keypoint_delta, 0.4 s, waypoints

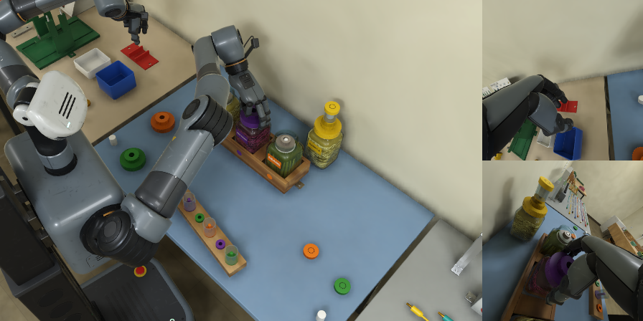R 49 1045 939, 0 100 -3, 56 -2 -83, 88, tips 17 -3 124, 28 99 125, 6 102 125, -13 42 61. L -294 956 1168, 1 100 1, -15 1 -99, 33, tips 17 -22 124, 26 -72 125, 6 -72 125, -13 -40 67. Base. Camera 1207, 1 81 59, 100 -1 0

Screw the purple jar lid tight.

R498500499468500445539500556t500503500i500494500m500499500r500499506 L500500500501500504500500495t500500500i500500500m500499500r500500500 B500500500
